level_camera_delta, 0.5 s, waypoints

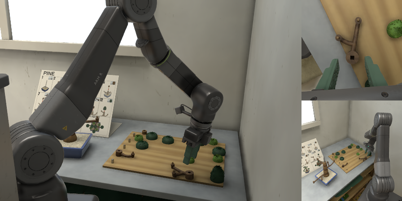R 145 467 872, -16 98 12, 58 0 82, 44. Base. Camera 555, 1 29 96, 100 -2 0

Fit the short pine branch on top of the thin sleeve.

R501559500500502500500 B500500500
